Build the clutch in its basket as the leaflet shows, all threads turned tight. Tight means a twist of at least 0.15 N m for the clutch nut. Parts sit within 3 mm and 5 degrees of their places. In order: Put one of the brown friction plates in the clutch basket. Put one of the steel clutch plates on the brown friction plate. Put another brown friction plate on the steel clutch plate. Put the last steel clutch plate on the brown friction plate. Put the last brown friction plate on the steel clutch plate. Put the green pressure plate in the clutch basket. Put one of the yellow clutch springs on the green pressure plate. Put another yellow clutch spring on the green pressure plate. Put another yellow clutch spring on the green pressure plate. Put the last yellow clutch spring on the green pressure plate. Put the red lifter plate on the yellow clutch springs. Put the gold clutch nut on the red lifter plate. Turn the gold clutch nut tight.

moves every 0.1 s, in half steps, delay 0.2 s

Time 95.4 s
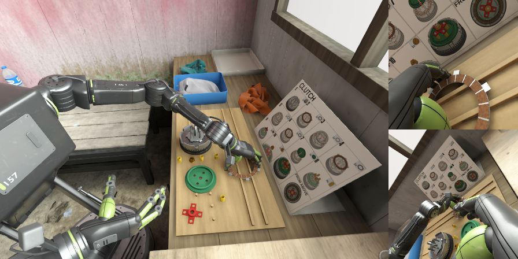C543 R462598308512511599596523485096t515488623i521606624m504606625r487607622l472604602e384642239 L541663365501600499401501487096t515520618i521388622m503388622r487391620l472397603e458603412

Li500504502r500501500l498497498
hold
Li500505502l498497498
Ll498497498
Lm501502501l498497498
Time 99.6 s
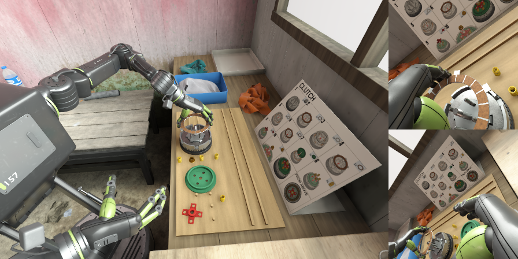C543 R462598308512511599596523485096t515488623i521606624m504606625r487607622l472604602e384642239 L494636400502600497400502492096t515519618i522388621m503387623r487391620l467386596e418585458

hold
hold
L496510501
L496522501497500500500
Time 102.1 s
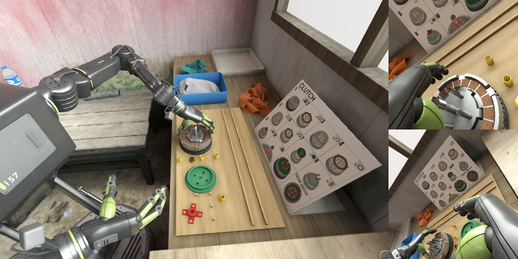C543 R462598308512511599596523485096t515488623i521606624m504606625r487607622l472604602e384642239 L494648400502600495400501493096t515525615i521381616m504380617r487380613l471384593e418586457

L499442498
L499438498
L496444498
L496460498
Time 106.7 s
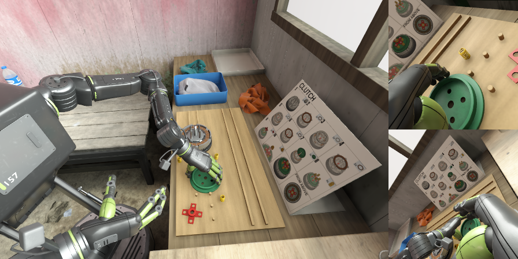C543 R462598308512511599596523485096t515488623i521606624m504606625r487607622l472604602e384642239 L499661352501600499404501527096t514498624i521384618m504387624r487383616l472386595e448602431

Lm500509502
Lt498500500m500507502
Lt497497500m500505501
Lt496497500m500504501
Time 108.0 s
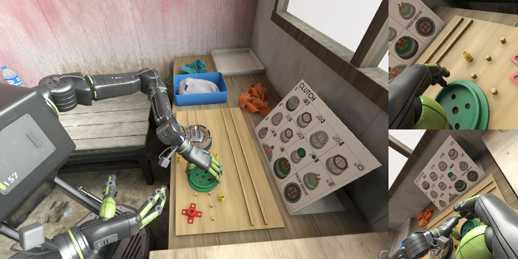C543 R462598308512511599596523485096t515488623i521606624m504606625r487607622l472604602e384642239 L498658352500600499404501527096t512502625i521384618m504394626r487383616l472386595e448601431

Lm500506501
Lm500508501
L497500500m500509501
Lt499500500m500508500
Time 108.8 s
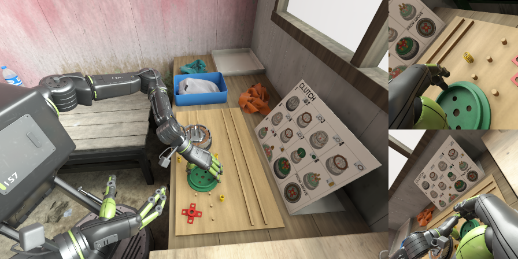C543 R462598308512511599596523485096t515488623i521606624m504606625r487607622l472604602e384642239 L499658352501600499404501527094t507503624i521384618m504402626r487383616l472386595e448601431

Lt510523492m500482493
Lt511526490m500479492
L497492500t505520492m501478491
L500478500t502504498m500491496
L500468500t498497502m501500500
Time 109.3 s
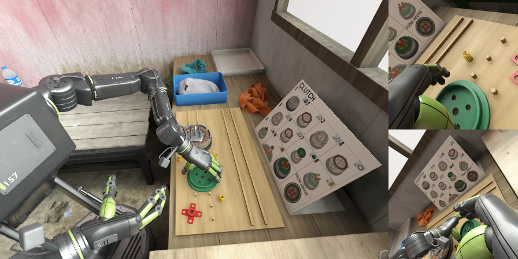C543 R462598308512511599596523485096t515488623i521606624m504606625r487607622l472604602e384642239 L498658352500600499404501527096t517526616i521384618m504383619r487383616l472386595e448601431

L499468498t500497502m500503502
L496476498t501499501
Lt499499500
L499494498t499499500
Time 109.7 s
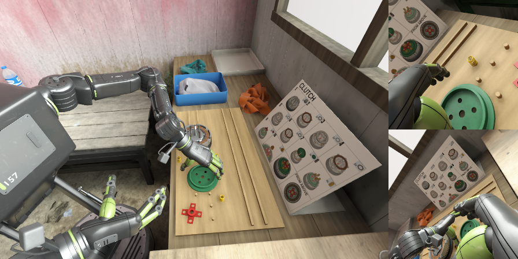C543 R462598308512511599596523485096t515488623i521606624m504606625r487607622l472604602e384642239 L498652352501600499404501527096t516523618i521384618m504383619r487383616l472386595e448599432

hold
hold
L503514503
L505528506502498499500
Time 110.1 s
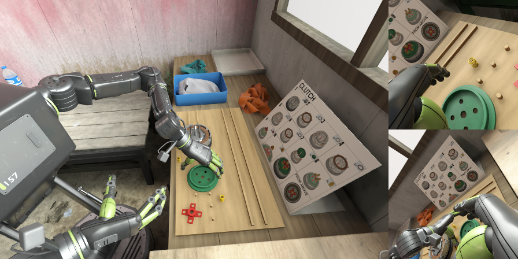C543 R462598308512511599596523485096t515488623i521606624m504606625r487607622l472604602e384642239 L499652352500600499404501527096t515522618i521384618m504383619r487383616l472386595e448598432

L504532505
L503528503499498498500e500506497
L500522500
L500514500
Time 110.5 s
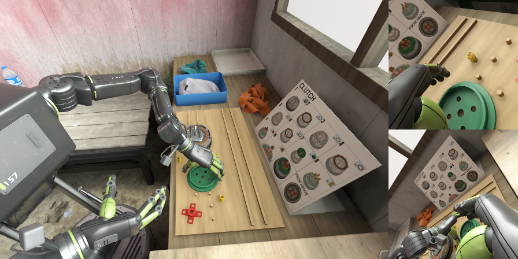C543 R462598308512511599596523485096t515488623i521606624m504606625r487607622l472604602e384642239 L500659353501600499403501525096t515522618i521384618m504383619r487383616l472386595e448601431

L497508500
hold
L497498500
hold
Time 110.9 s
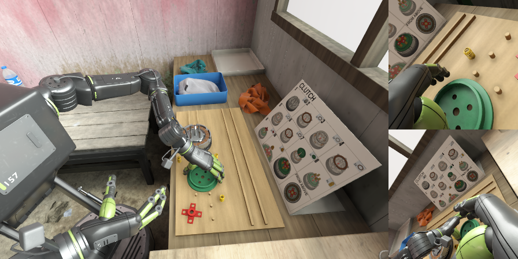C543 R462598308512511599596523485096t515488623i521606624m504606625r487607622l472604602e384642239 L500661353501600499403501525096t515522618i521384618m504383619r487383616l472386595e448601431

Lt502504500m500508505
Lt501496503m500515504
Lt500488506m500516504
Lt498480505m500517502
Lt498478505m500513502
Lt498479502m499515501
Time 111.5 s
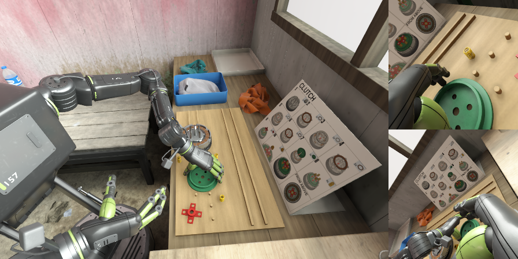C543 R462598308512511599596523485096t515488623i521606624m504606625r487607622l472604602e384642239 L500661353501600499403501525096t515516622i521384618m504398624r487383616l472386595e448601431

Lt496478501m499517500
Lt494480501
Lt493481501
Lt493481501m501518500
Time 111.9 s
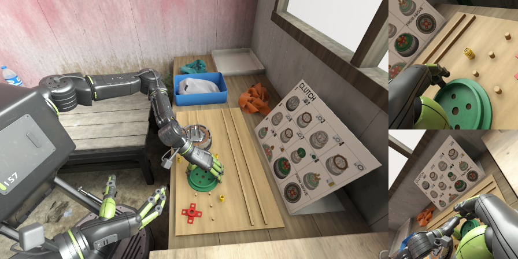C543 R462598308512511599596523485096t515488623i521606624m504606625r487607622l472604602e384642239 L500661353501600499403502525096t513508623i521384618m503398625r487383616l472386595e448601431

hold
hold
L499492498
L499488498
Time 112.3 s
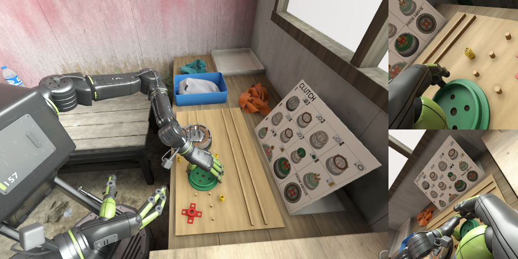C543 R462598308512511599596523485096t515488623i521606624m504606625r487607622l472604602e384642239 L500661353502600499403502525096t507508622i521384618m503398624r487383616l472386595e448601431

L499482498
L497480500
L496486498
L496492498
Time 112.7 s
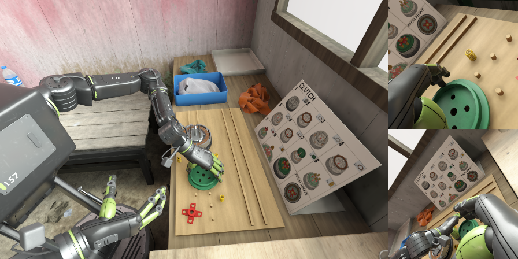C543 R462598308512511599596523485096t515488623i521606624m504606625r487607622l472604602e384642239 L500658353501600499403501525096t507508622i521384618m503398625r487383616l472386595e448600431

hold
hold
L499482498
L498468501
L496458514500502500500
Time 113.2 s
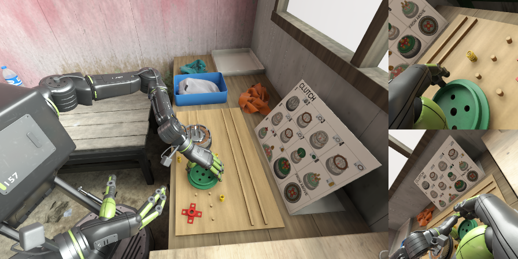C543 R462598308512511599596523485096t515488623i521606624m504606625r487607622l472604602e384642239 L500658353501600499403501525096t507508622i521384618m503398625r487383616l472386595e448600432

L493452526500504500500
L490446544500508500500
L487444557500508500500
L488442564499508498500
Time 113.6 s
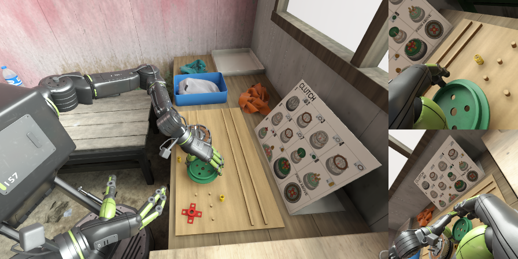C543 R462598308512511599596523485096t515488623i521606624m504606625r487607622l472604602e384642239 L499649357501600499404501528096t507508622i521384618m503398625r487383616l472386595e444595438

L486444568499508498500
L487444570500508500500
L485450571500508500500
L486462575500508500500
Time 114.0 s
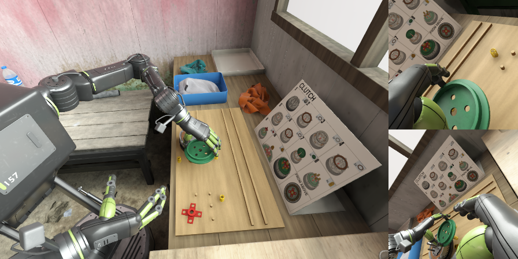C543 R462598309512511599596523485096t515488623i521606624m504606625r487607622l472604602e384642239 L497637372502600498406502534096t507508622i521384618m503398625r487383616l472386595e432589449

L485478579500508500500
L484490572500508500500
L486496563500506500500
L491498549500504500500
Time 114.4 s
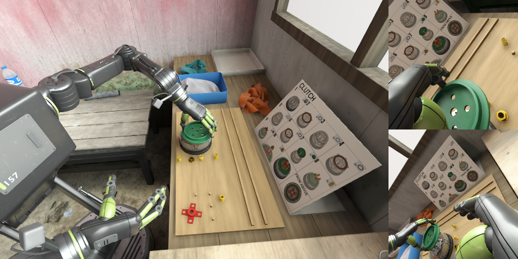C543 R462598309512511599596523485096t515488623i521606624m504606625r487607622l472604602e384642239 L494631389502600498408503540096t507508622i521384618m503398625r487383616l472386595e418584458

L492500535500504500500
L494498518
hold
hold
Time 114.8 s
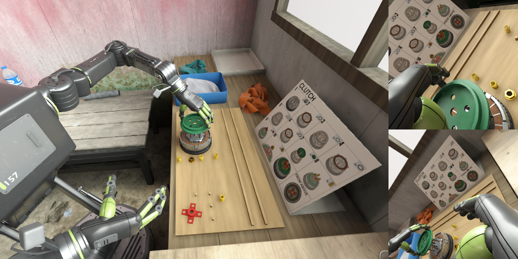C543 R462598309512511599596523485096t515488623i521606624m504606625r487607622l472604602e384642239 L492631399502600497410503543096t507508622i521384618m503398625r487383616l472386595e411582460

hold
hold
L497508497
L496522495
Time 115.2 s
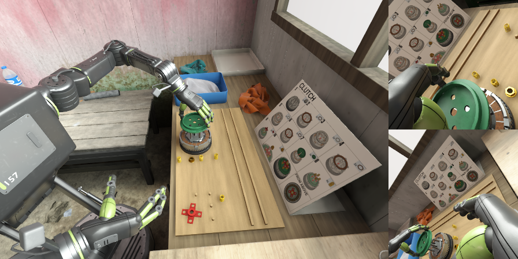C543 R462598308512511599596523485096t515488623i521606624m504606625r487607622l472604602e384642239 L492631399502600497410503543096t507508622i521384618m503398625r487383616l472386595e411582460

L495534497
L496540498
L497540500
L499536498
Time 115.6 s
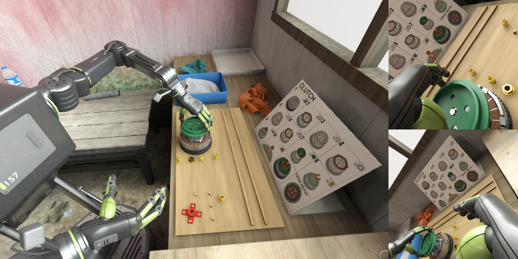C543 R462598308512512599596523485096t515488623i521606624m504606625r487607622l472604602e384642239 L492639399502600497410503543096t507508622i521384618m503398625r487383616l472386595e412583460

L499532498
L497526500
L497516500
L496512498
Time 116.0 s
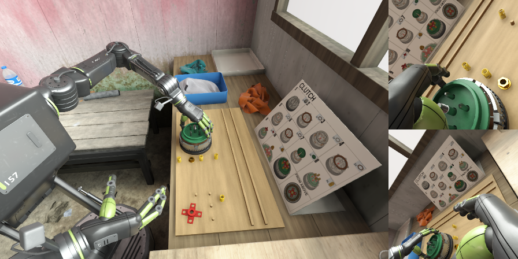C543 R462598309512511599596523485096t515488623i521606624m504606625r487607622l472604602e384642239 L492647399502600497410503543096t507508622i521384618m503398625r487383616l472386595e413583460

hold
L499498498
hold
hold
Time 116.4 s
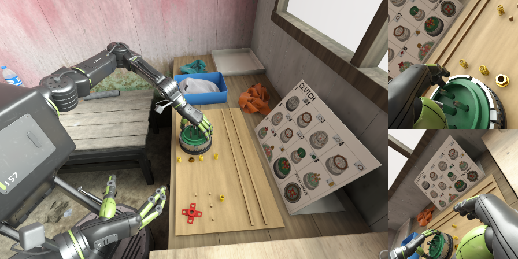C543 R462598308512511599596523485096t515488623i521606624m504606625r487607622l472604602e384642239 L492649399502600497410503543096t507508622i521384618m503398625r487383616l472386595e413584459

L497498500t503487502m500514500
Lt501496501m500505500
Lt500501499i500499499m500499500r500499499l500499499
Lt499503498i500496497m500497500r500496497l500497497
Lt498505498i500494496m500495500r500494496l500495495
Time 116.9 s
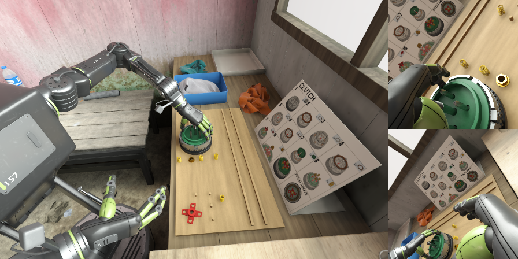C543 R462598308512511599596523485096t515488623i521606624m504606625r487607622l472604602e384642239 L492649399502600497410503543096t508509622i521384618m503396624r487383616l472386595e413584459

Lt501510497i500498499m501487495r500498498l500497497
Lt506509498i500504503m501489495r500503502l499500500
Lt507507498m501493496r500506504l500502502
L499494498t506503499m501499499
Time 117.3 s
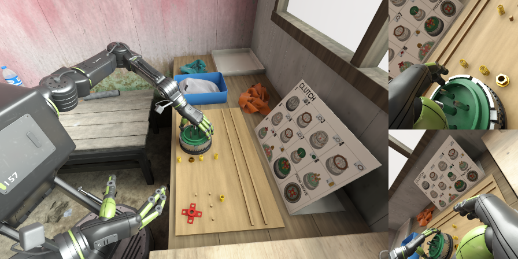C543 R462598308512511599596523485096t515488623i521606624m504606625r487607622l472604602e384642239 L492649399502600497410503543096t509517619i521381616m503385621r487380613l472386595e413584459

L499480498
L497466497t501501500
L496450498
L497438500
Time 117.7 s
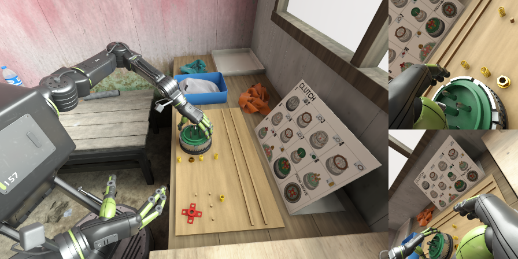C543 R462598309512511599596523485096t515488623i521606624m504606625r487607622l472604602e384642239 L492644399502600497410503543096t514521618i521385619m504384620r487384616l472387596e413583460

L497440500t501500500
L497450500
L499470498
L499488498
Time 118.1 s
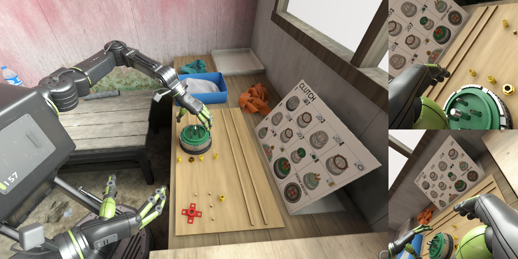C543 R462598308512511599596523485096t515488623i521606624m504606625r487607622l472604602e384642239 L492633399502600497410503543096t515521618i521385619m504384620r487384616l472387596e411582460

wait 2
Li500501500
Lt500498501i501503502m500502501r500509503l500502501
Lt500495503i502506504m501505503r500535501l501521510
Lt500493505i502508505m502507505r502570475l504556505
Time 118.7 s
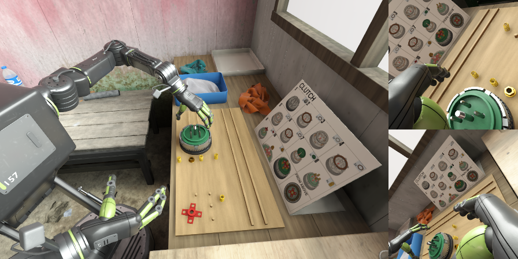C543 R462598308512511599596523485096t515488623i521606624m504606625r487607622l472604602e384642239 L492632399502600497410503543096t515521618i521386619m504384620r487386617l472387596e411582460

Lt500492504m502508504r502565456l507570477
Lr503537451l505551457
Lt500498501i501502501r502509470l504521459
Ll501502482
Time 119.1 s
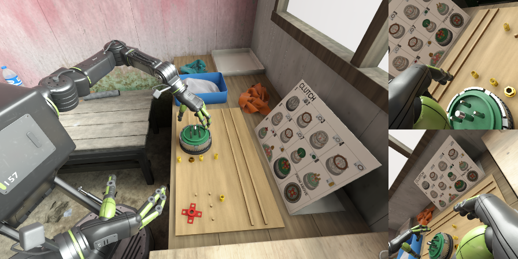C543 R462598308512511599596523485096t515488623i521606624m504606625r487607622l472604602e384642239 L492632399502600497410503543096t515513623i523394624m506393625r490459579l478459581e411582460

Lr500500496l501500497
Ll501500498
L499490493t500488502i500511501m500513501l500499497
L502476483500504497500i500512501
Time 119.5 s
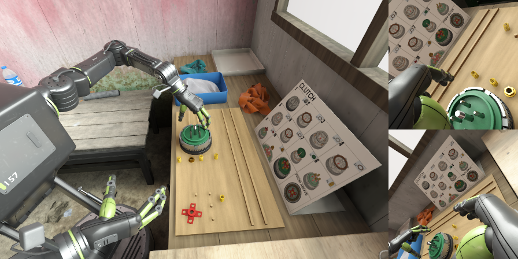C543 R462598308512511599596523485096t515488623i521606624m504606625r487607622l472604602e384642239 L492632399502600497410503543096t515513623i524395624m506394625r490460567l479461563e411582460

L510480461502510493500t500486501i500512500m500512500
L520500432507518489500t500491500i500510500m500511500
L525518413510522487500i500511500m500512500e569520470
L530526406510524484500i500512500m500512500e572518462
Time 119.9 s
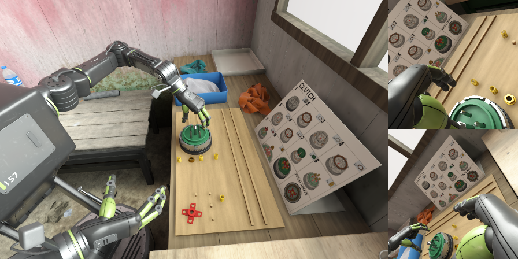C543 R462598309512512599596523485096t515488623i521606624m504606625r487607622l472604602e384642239 L495630390506600499414506550074t515499626i524409625m506409625r490460566l479461560e418584458

L530526404510526484500t500498498i500511500m500512500
L527528406510528484500t500492500i500512500m500512500
L525528407510526484500t500489500i500512500m500512500
L527528406510526484500t500489500i500506500m500506500
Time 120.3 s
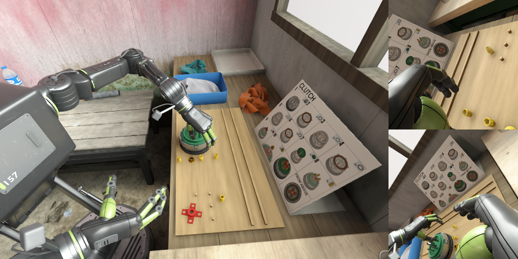C543 R462599308512511599596523485096t515488623i521606624m504606625r487607622l472604602e384642239 L502636370518598504426510567054t515493625i524424626m506424626r490460566l479461560e434589448

L527528403510526481500t500490500i500505500m500505500
L527528406509526482500t500489500e555520432
L525528410510526484500t500497499i500503499m500503499
L526524417509524485500t501485497i499509498m500508497r500500498l500500498
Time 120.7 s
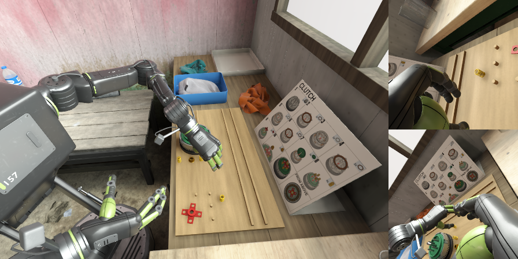C543 R462598308512511599596523485096t515488623i521606624m504606625r487607622l472604602e384642239 L510644347532594507445512582031t515479625i524432626m506432626r490460566l479461560e447595434

L520520430507520487500t500496499i500502499m500502499r500501500l500501500
L514514447507516489500t501485497i499506499m500505498r500500498l500500498
L506508467504510492500t499502501i500495501m500495501r500500501l501500501
L501502486m500496501
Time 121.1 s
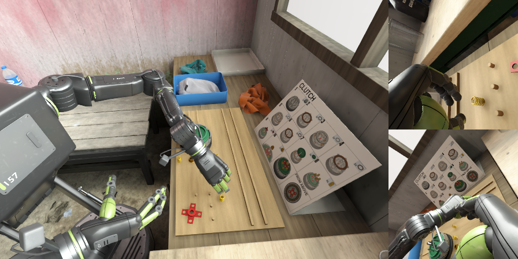C543 R462598308512511599596523485096t515488623i521606624m504606625r487607622l472604602e384642239 L515648334541591508457512590019t516471623i523437624m506437624r490460565l478461559e455599421

L499498498
hold
hold
hold
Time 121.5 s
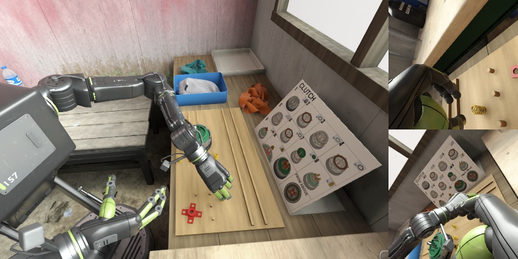C543 R462598308512511599596523485096t515488623i521606624m504606625r487607622l472604602e384642239 L515649332542590507459512590025t515473624i523433625m506433625r490460566l479461560e455599420

L498516501
L498534501500500503500
L497540500
L499534498
L500528497
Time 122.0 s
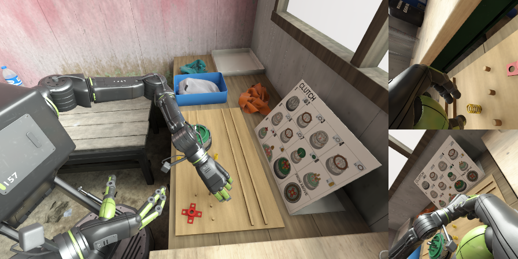C543 R462598308512511599596523485096t515488623i521606624m504606625r487607622l472604602e384642239 L516654332541591507458512590025t515473624i523433625m506433625r490460566l479461560e455602419

L500520497
L500510500
hold
hold
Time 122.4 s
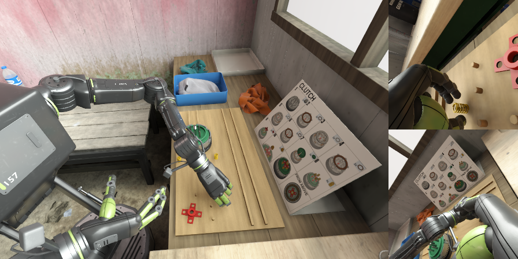C543 R462598308512511599596523485096t515488623i521606624m504606625r487607622l472604602e384642239 L516660332541591507458512590025t515473624i523433625m506433625r490460566l479461560e455605418

L497496500
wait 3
L500496500
hold
hold
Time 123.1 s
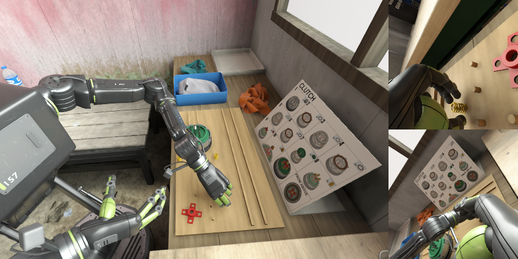C543 R462598308512511599596523485096t515488623i521606624m504606625r487607622l472604602e384642239 L516660332541591507458512590025t515473624i523433625m506433625r490460566l479461560e455604418

hold
Lt500496500i500504500m500504500
hold
Lt500496500i500504500m500504500
Lt500496500i500504500m500504500
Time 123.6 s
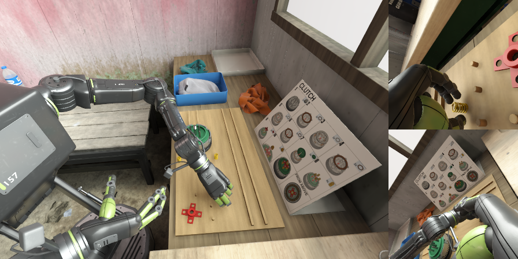C543 R462598308512511599596523485096t515488623i521606624m504606625r487607622l472604602e384642239 L516660332541591507458512590020t515471624i523436625m506436625r490460566l479461560e455604418

Li500504500m500504500
Lt500497500i500504500m500504500
Lt500497500i500505500m500504500
Lt500501500i500505500m500504500
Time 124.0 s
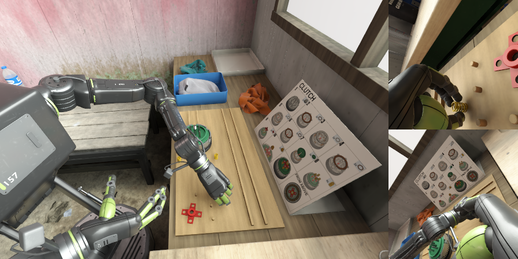C543 R462598308512511599596523485096t515488623i521606624m504606625r487607622l472604602e384642239 L516660332541591507458512590012t515467624i523440625m506440625r490460566l479461560e455604418

Li501500500m500504500
Lt501496499i500501499m500500499
L497498500t501490498i499502499m500500499r500500497l500500497
Lt501492498
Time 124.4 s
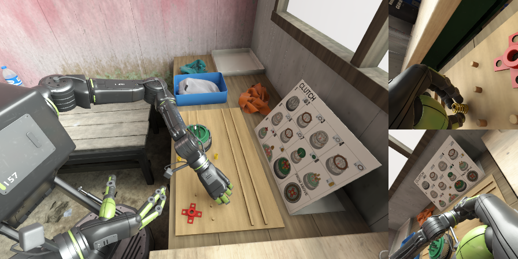C543 R462598308512511599596523485096t515488623i521606624m504606625r487607622l472604602e384642239 L516660332541591507458512590011t515469624i524442625m506443625r490460566l479461560e455604418

Lt500495499r500500497
Lt501497499r500500497l500500498
Li500505498l500499498
Lt501496499r500499498
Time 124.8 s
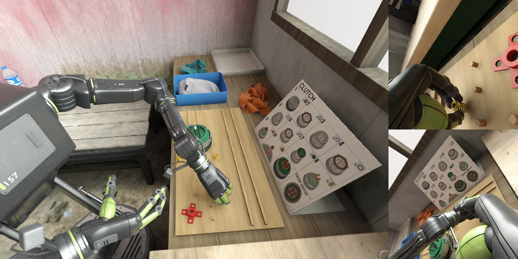C543 R462598308512511599596523485096t515488623i521606624m504606625r487607622l472604602e384642239 L516660332541591507458512590009t515466624i523441626m506442625r490460562l479461557e455604418

Li500504499r500499498l500499498
L497490500t501495499
L497476500i499503499m500501500r500499498
L495462507t501495499i499504499m500502500
